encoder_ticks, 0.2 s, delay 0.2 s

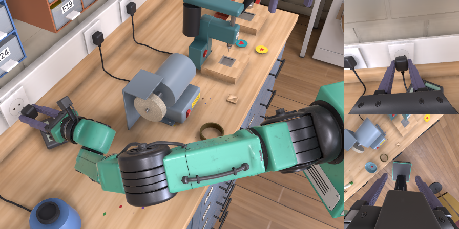R joints 146 5 -102 73 145 -102 68, 389 35 413, 0 0 -100, 0 -100 0, 80. L joints 36 92 -79 77 -36 -39 -29, 479 680 151, 70 70 -15, 71 -71 1, 33. Torso joints 794. Camera -245 511 866, 64 -19 -75, -29 -96 0
3710,2105,892,2874,3697,888,2818,80,2456,3095,1146,2921,1644,1602,1720,33,794

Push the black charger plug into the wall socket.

3711,2107,892,2876,3698,888,2819,80,2463,3043,1155,2836,1591,1604,1750,23,794
